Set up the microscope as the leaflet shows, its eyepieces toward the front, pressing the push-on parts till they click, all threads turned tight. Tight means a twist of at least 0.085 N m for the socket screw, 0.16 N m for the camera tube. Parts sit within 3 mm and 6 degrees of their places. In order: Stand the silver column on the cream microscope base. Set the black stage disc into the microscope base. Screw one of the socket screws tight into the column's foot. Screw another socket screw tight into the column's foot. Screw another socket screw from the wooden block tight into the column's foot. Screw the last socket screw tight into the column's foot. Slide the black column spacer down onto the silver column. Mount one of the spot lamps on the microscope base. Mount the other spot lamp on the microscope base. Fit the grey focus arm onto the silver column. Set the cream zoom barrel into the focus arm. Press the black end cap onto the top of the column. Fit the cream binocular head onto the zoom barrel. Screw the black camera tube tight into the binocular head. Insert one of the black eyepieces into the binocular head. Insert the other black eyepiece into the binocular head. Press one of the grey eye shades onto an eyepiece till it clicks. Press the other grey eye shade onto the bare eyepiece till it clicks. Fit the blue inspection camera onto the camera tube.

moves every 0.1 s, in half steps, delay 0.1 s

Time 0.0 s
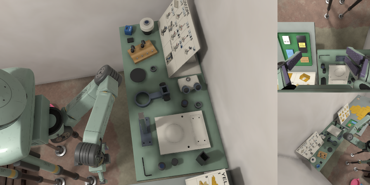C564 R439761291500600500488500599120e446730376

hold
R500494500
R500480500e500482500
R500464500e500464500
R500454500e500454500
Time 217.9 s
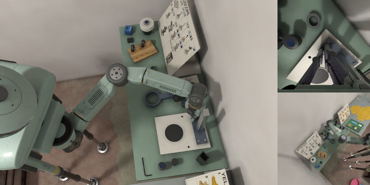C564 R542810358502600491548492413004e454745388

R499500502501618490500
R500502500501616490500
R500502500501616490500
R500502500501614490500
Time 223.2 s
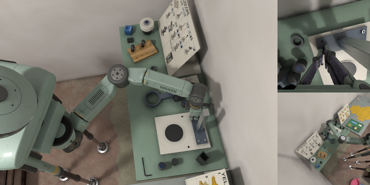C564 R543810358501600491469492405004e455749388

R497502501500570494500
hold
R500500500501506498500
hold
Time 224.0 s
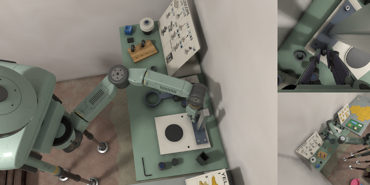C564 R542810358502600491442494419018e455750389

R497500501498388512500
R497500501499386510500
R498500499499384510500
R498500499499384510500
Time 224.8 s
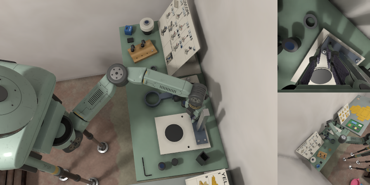C564 R542811358501600491580494441018e454743387

R501500498496386511500
R501500498496384511500
R500500500499384510500e500484494
R501500498499382510500
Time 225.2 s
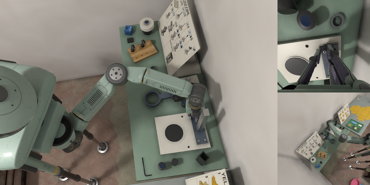C564 R542810357501600490598500518018e454739386

R503500499498382512500
R503500499499394510500
R503500499500430506500
R500500500499472502500
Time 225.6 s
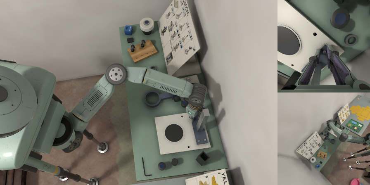C564 R542810357501600491557506582018e455735384

hold
R499500502500500500489
hold
hold
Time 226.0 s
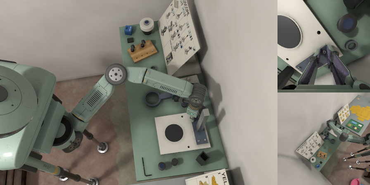C564 R542810357501600491552507585012e455735384

hold
hold
hold
R499500497500508500497
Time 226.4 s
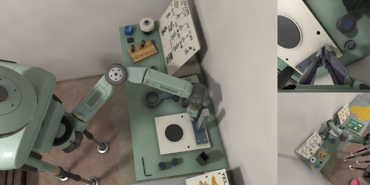C564 R542810357501600491552507585006e454735384

R499500497499546496500
R498500499500588492500
R498500499501612490500
R498500499501618490500
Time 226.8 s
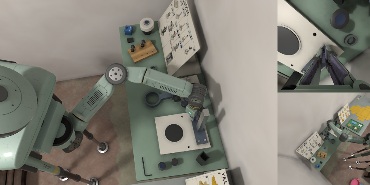C564 R542810357502600491582504557005e454738385

R498500499501618490500
R498500499501616490500
R498500499501618490500
R498500499501616490500
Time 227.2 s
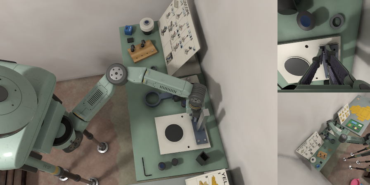C564 R542810358501600492597497478004e454742387

R497500501499618489500
R497500501499616489500
R500500500501618490500
R500500500501618490500
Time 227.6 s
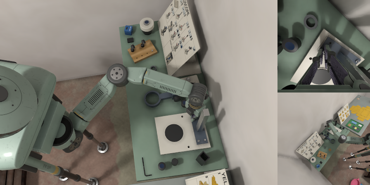C564 R542810358501600491549492413004e454746388

R500500500501618490500
R500502500501616490500
R500502500501618490500
R500502500499610489512
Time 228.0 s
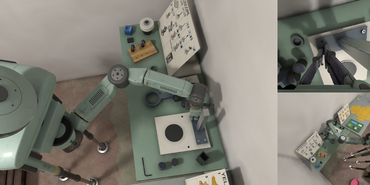C564 R543810358501600491458493409004e455749388

R498502499500570494500
R497502501499530496500
hold
R502500501500500500500
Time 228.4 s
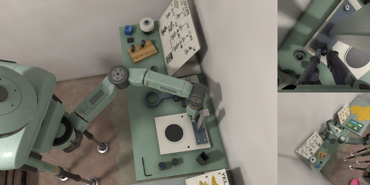C564 R542811358502600491432494427018e454751389

hold
hold
hold
R497500501499454504500
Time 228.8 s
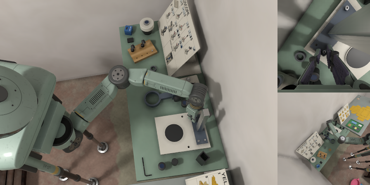C564 R543811358501600491432494427018e455750389

R497500501498408508500
R497500501499384510500
R498500499498384512500
R499500497498382512500
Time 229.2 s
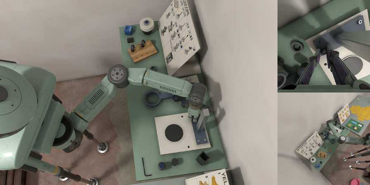C564 R542811358501600491487491401018e454748389

R498500499499382510500
R498500499499384510500
R498500499499382510500
R501500498498384512500
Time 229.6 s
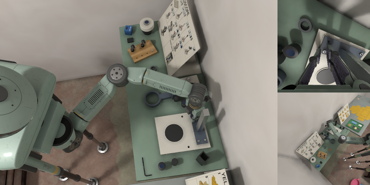C564 R542811358501600491565492425018e454744388

R499500497498384512500
R501500498499384510500
R501500498499382510500
R501500498499386510500
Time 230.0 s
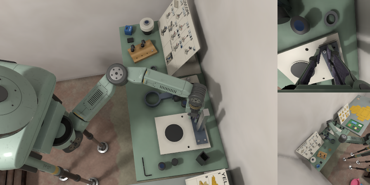C564 R542810358501600491600499498018e454740386

R501500498499384510500
R501500498499382510500e500484494
R503500499497390510500
R502500501498430506500
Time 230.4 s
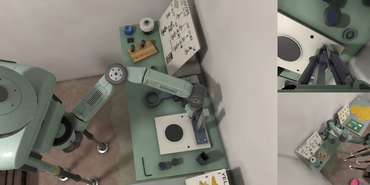C564 R542810357501600491563506578018e454736385

R500500500499472504500
hold
R500500500500500500489
hold
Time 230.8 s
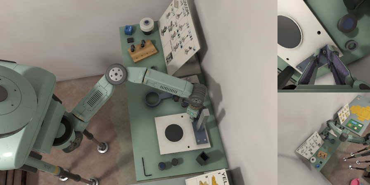C564 R542810357501600491552508585018e455736384

hold
hold
hold
hold
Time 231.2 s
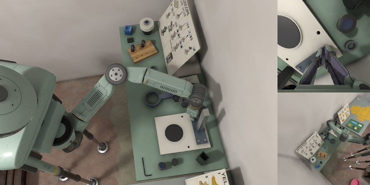C564 R542810357501600491552507585006e455736384

R499500497500508500497
R498500499499546496500
R498500499500588492500
R498500499501612490500
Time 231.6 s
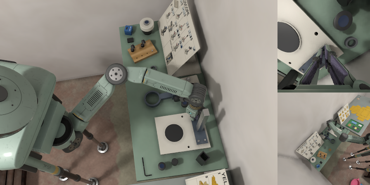C564 R542810357502600491576505565005e454737385

R498500499501616490500
R498502499501616490500
R498502499501616490500
R497502501501618490500
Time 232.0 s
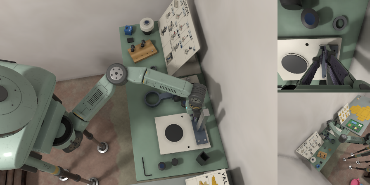C564 R542810358501600491598497479004e454741387

R497502501501618490500
R497502501501618490500
R497502501501618490500
R500502500501616490500
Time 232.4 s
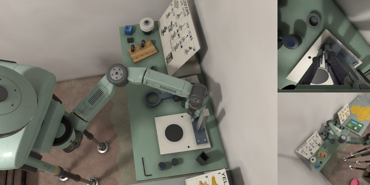C564 R542810358501600491557492418004e454745388

R500502500501614490500
R500502500501616490500
R500502500501616490500
R500502500501618490500
